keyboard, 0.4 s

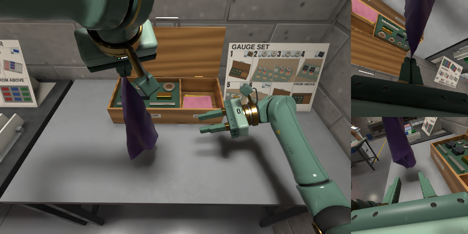R 85 408 317, -95 31 0, 1 2 100, 40. L -110 210 307, -21 82 53, -93 0 -37, 2. Base. Head 0 50. Camera 602, 0 77 64, 100 0 0

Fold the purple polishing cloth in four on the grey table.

L> s1 e14 x2
